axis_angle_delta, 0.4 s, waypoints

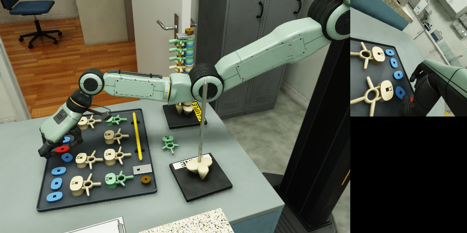R 896 -132 43, 13 -19 -97, 91 42 4, 26, tips 22 25 129, 22 88 131, 8 53 90, -14 49 80. Base. Camera 766 610 686, -26 -75 -60, -95 32 0

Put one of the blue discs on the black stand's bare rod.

position: 0.8 -0.3 -0.6; rotation: 0.38 -0.16 -0.91 10.9; gripper: 2.7; thumb: 0.0 -0.1 0.0; index: 0.0 0.1 0.0; middle: 0.0 0.0 0.0; ring: 0.0 0.0 0.0
base: 0.0 0.0 0.0
